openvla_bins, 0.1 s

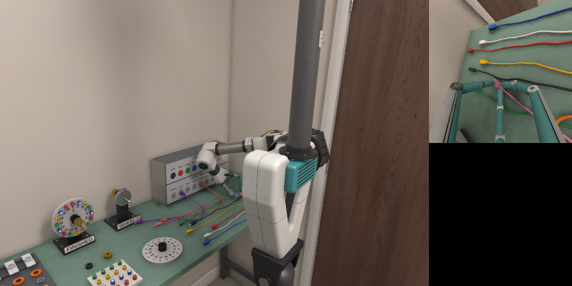R 126 271 1514, 59 64 49, -69 72 -11, 13, tips 0 -22 200, 7 3 200, -8 4 200. Base. Camera 716, 2 -96 -29

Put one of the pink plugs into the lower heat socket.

128 128 128 128 128 128 17 128 128 128 128 128 128 129 128 128 128 128 128
